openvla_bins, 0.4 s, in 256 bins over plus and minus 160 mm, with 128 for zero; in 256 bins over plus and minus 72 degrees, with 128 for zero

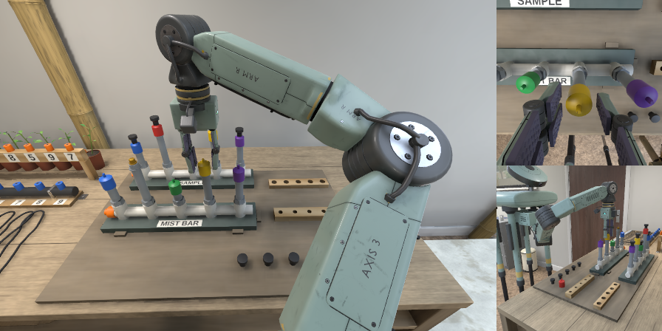R -105 -9 483, 0 82 58, 100 -1 2, 40. Base. Head 0 35. Camera 486, 0 -81 -58

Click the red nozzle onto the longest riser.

139 101 100 128 128 128 85 128 128 128 128 128
